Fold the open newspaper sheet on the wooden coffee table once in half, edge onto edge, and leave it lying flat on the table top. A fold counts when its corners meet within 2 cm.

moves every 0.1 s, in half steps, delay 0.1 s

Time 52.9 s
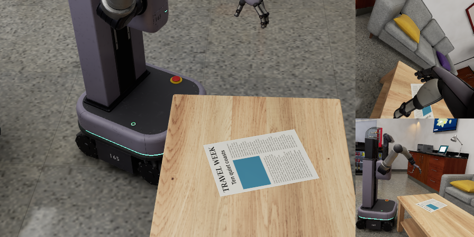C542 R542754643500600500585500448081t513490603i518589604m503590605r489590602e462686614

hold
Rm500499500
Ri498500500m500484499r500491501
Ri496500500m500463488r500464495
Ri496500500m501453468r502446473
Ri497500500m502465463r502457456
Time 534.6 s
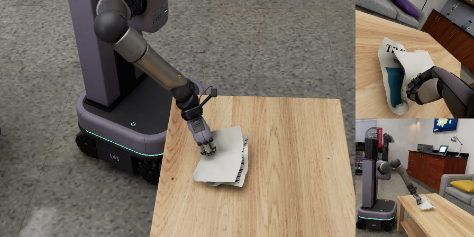C542 R508818564524597507524501403006t512526605i518545605m504545605r490539602e443717581

Rt499493500
Rt499492500
hold
hold
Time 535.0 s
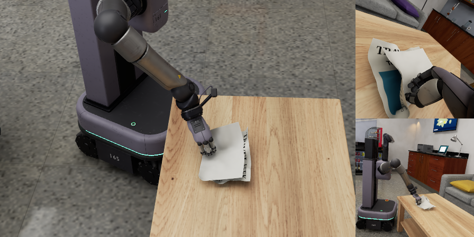C542 R508818564524597508524501403012t511520604i518545605m504545605r490539602e443717581

hold
hold
hold
R502502502500498506500
R502502502497496512500
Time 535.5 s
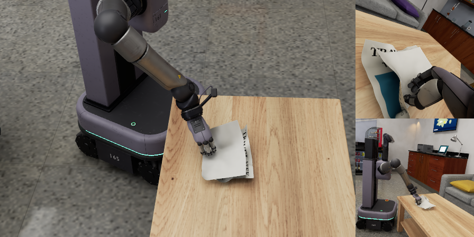C542 R508818564523597508525502403014t511518604i518545605m504544605r490539602e444717581

R502504502495494516500
R502506504495494518500
R502506504495494516500
R500506504497494514500
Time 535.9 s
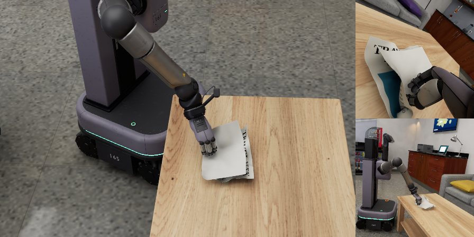C542 R508818565515599506528501404014t512519604i518545605m504544605r490539602e450715583

R500506502497496510500
hold
hold
R498506502
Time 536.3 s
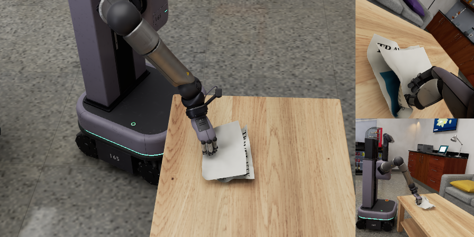C542 R508818565511599505529502404014t512518604i518545605m504544605r490539602e452714584

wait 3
Rt498492500
Rt498491500
hold
hold
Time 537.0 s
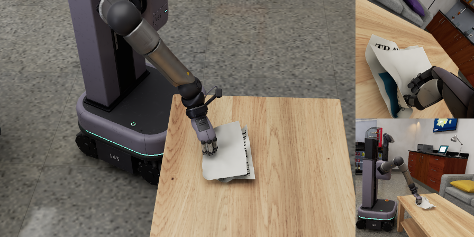C542 R508818565510599505529502404015t511517604i518545605m504543604r490539601e452714584

Rt499494500
hold
hold
Rt499495500
